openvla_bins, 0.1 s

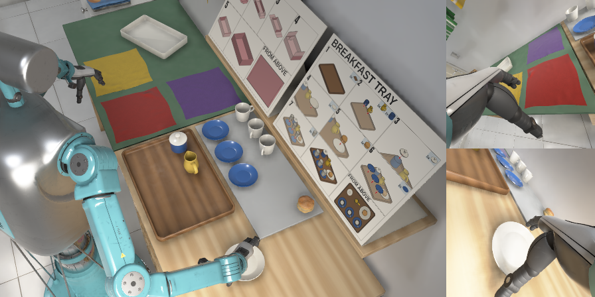R 59 366 1480, 4 60 80, 51 -70 51, 96, tips 16 -32 110, 21 126 111, 4 127 111. L -491 -213 1726, 1 64 77, -57 64 -52, 96, tips 15 12 123, 21 -106 124, 4 -106 125. Base. Camera 1392, -1 -64 -77

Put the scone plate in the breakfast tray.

129 127 129 128 128 129 255 128 128 128 128 128 128 128 128 128 128 128 128 128 128 128 255 128 128 128 128 128 128 128 128 128 128 128 128
